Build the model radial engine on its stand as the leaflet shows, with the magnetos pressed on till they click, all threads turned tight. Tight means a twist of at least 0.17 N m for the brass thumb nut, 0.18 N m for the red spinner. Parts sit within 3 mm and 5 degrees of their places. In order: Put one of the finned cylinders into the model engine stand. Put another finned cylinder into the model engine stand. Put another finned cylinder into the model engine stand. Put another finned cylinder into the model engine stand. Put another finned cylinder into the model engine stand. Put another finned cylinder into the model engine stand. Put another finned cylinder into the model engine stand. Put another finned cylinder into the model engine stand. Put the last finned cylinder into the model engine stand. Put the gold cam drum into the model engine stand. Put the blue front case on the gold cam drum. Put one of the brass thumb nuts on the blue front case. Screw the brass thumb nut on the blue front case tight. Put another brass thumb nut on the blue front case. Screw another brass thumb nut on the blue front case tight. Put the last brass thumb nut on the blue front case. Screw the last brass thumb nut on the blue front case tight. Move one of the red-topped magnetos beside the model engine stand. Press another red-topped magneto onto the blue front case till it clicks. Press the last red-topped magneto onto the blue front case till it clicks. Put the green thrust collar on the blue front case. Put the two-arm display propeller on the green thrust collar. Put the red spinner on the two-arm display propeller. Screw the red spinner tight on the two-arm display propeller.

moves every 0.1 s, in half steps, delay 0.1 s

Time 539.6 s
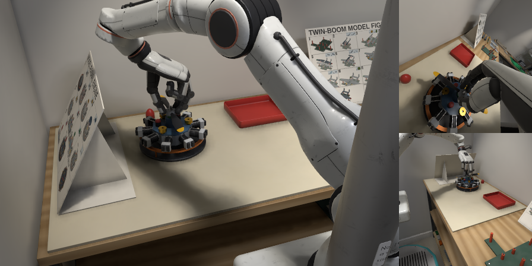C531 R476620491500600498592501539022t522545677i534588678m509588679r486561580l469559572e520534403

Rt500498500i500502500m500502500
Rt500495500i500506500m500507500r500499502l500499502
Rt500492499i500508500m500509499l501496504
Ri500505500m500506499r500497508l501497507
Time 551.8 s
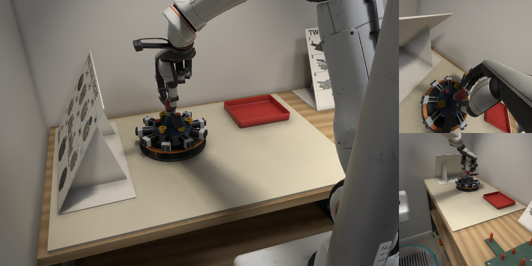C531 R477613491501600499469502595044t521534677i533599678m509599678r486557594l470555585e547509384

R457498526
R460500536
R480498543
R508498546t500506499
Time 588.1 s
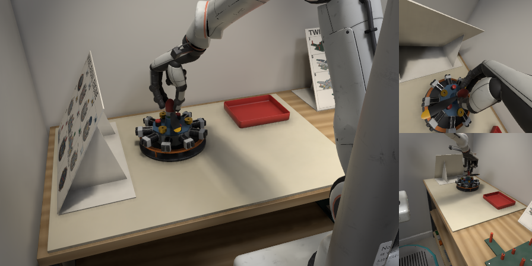C531 R476616490500600499421501561025t521543677i534589679m509590678r486557594l470555585e550511390

Rt501508498i499496498m500497498r500500499l500500499
Rt502523494i498492497m500493496r500500496l500501497
Rt503534488i497486494m499488493l501500496
Rt503535487i497484494m499486493r500500496l501501496
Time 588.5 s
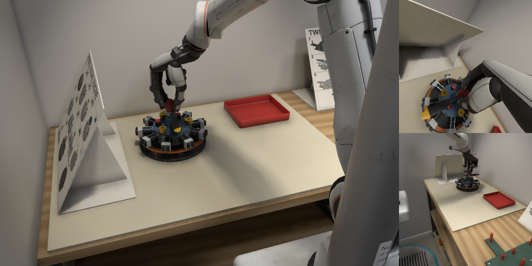C531 R476617490500600499421501561022t521544677i534588678m509588678r486557592l470556583e550511390

R502496500500510500500i497483494m499485494r500500496l501501496
R502496500500526500500r500500496
R502496500500536500500r500501496l500501497
R504496500500538500500t506533488r500501496l500501497
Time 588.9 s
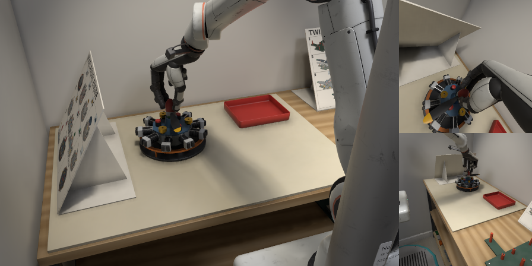C531 R476617490500600498429501570021t518546676i534587678m509588678r486557587l470557578e550511389

R504496500502538498500
R504496500502536498500t510533488m499483493r499501496l500501497
R504496500500538498500
R506496500500540498500t514533488m499482492r499501497l500501497
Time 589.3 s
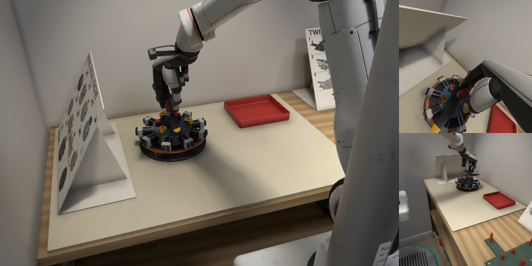C531 R476617490500600498451501587020t513546676i534586678m509589678r486558582l469558574e549509386

R506496500502540498500t516533488r500502498l500501498
R506496500500546498500t519533488i497486495
R506496500500554498500
R506494500502542498500t521533488m499481491r499502499
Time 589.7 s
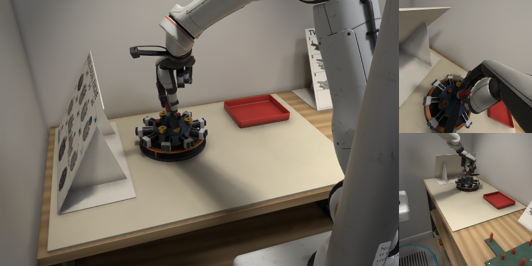C531 R476617490500600498480501598019t511547675i534584677m509590678r486560580l469560572e546510384

hold
R508494500500508498500t524533488m499480491
hold
Rt525534488m498479491
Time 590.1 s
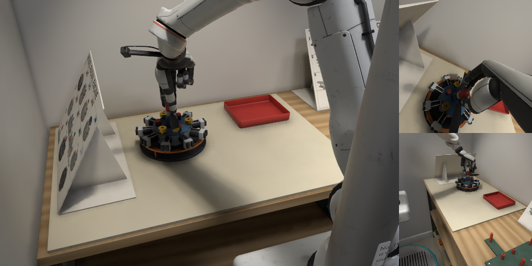C531 R476617490500600500492500600019t511547675i534584677m510590678r485561579l469560572e544510384

Rt516526492i497490496m498484493
Rt506509498i499496499m499495498
Rt499500500i500500499m501500500
Rt500499500i500501500m501501500
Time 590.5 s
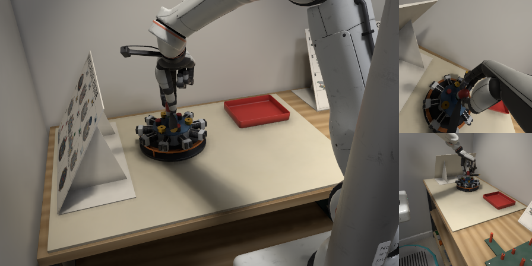C531 R476617490501600500492501600020t511546675i535585678m509591678r485561579l469560572e544510384

Rt500498500i499502500m500502500
Rt500498500i499501500m500502500
R504498498t502494500i499505500m500505500r500499502l500499502
Rt506493500i499508499m500505499r500500505
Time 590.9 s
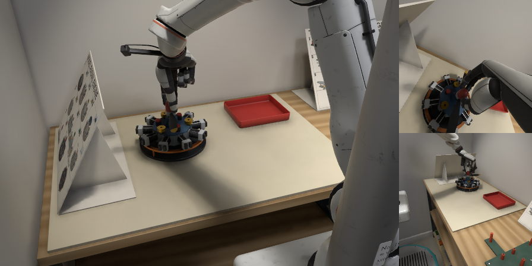C531 R477616491501600500494500600026t510544676i535589678m510593679r485561579l469560572e544510384

Rt508495501i499509500m499502500r500497508l501497507
Rt507498501i500504500m499500500r500499504l502496506
Rt505499501m499499500r501496506l501498507
Rt503500500r500498506l501499505
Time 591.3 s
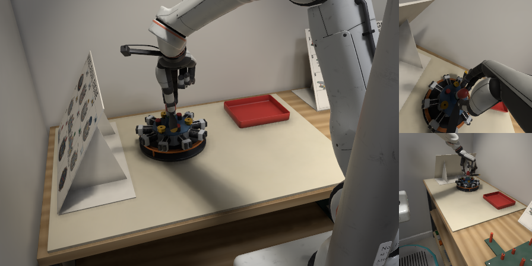C531 R477616491501600499494501600038t519537677i534597678m509596678r485559587l469555579e544510384

Rr500499506l500501504
Rr500500503l501500503
Rr500500502
R502494498t501496500i500503500m500503500
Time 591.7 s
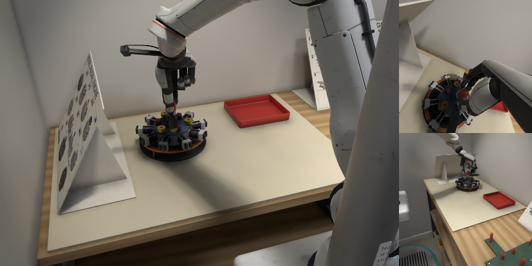C531 R477616491501600499494501600037t521537676i534596678m509596678r486557593l470555584e544510385

R502476498t501491500i500508500m500509500
R504456494t500489500i500510500m500511500
R509440478
R514436459
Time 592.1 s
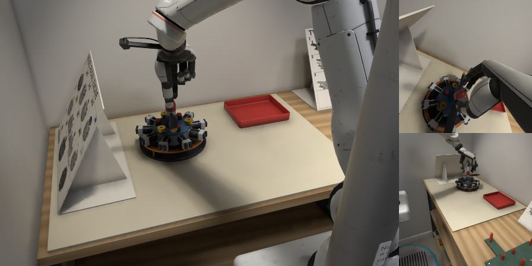C531 R477610490501600500494500600056t521528676i534605678m509606678r486557594l470555585e545509383

R523442433498500500500
R530450415
R532460413
R528468421
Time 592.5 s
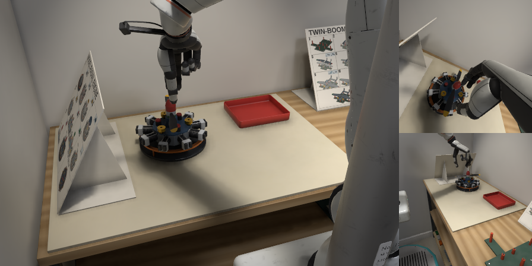C531 R482598475500600500494500600060t521526676i534607678m509607678r486557594l470555585e554504370

R525472431
R521476441
R516482455
R514488467
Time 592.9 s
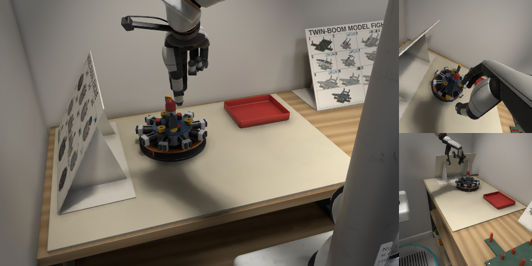C531 R487593460500600500494500600060t521526676i534607678m509607678r486557594l470555585e564501358

R509492482
hold
hold
hold
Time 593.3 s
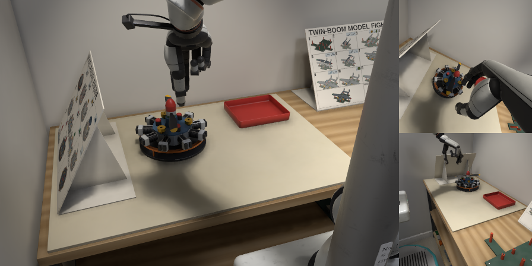C531 R488591457501600499494501600060t521526676i534607678m509607678r486557594l470555585e567501355

hold
hold
hold
hold
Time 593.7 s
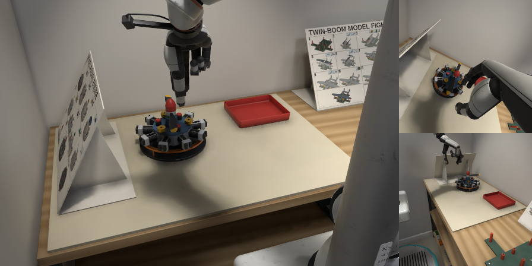C531 R488591457501600499494501600060t521526676i534607678m509607678r486557594l470555585e567501356

hold
hold
hold
hold
